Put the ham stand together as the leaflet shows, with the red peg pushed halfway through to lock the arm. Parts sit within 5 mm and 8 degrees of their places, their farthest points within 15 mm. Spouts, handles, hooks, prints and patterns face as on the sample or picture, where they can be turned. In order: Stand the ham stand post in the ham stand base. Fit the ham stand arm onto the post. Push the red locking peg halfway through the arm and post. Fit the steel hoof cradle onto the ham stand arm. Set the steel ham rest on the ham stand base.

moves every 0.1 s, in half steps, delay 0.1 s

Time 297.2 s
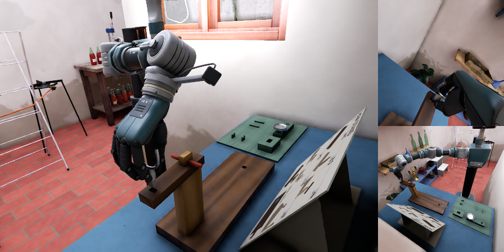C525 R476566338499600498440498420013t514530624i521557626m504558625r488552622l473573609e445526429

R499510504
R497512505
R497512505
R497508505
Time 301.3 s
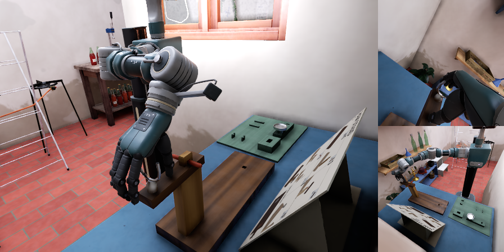C525 R476573339498600496438496421080t515499625i521594625m504594625r488595621l472599605e442529429

R499452504
R499442504
R498438506
R502444508
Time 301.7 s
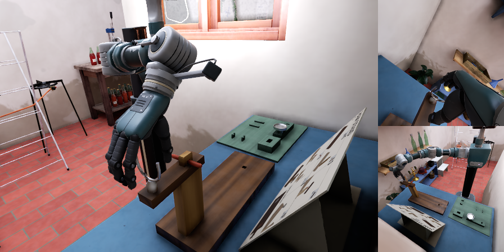C525 R476563338498600496438496421080t515499625i521594625m504594625r488595621l472596606e444526429

R507452514e518478505
R522460529500498500500e507478504
R537466549500494500500e491482503
R555476568500486500500
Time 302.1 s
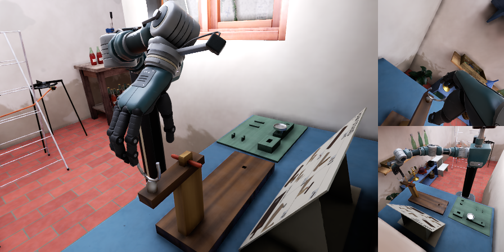C525 R480554342498600496439496421080t515499625i521594625m504594625r488595621l472596606e446521430

R565488580500480500500
R570502586502476501500
R572516590503474499500
R572528590503472499500e487508498
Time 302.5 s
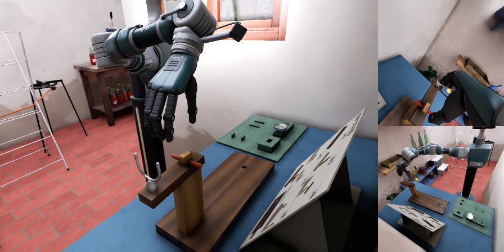C525 R493552358498600496451496413080t515499625i521594625m504594625r488595621l472596606e440520430

R570534590501472498500e492506497
R570538590501472498500e499508497
R568540589503474499500e507512497
R569542587503474499500e516506498
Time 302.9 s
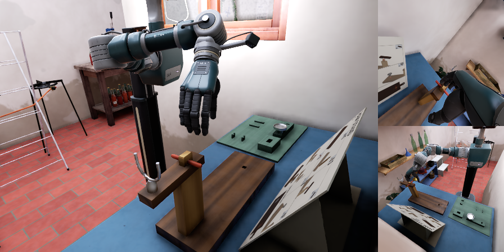C525 R508560376500600496470496405080t515499625i521594625m504594625r488595621l472596606e437522430

R569540587502472501500
R566542588502472501500
R566544588501474498500
R567544586501474498500
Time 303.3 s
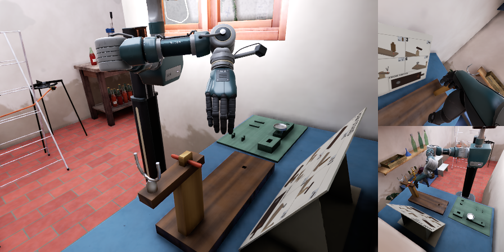C525 R522569394500600497488497401080t515499625i521594625m504594625r488595621l472596606e442523430

R566544585501474498500e542504502
R566544585502472501500
R566544588502472501500
R566544588502474501500
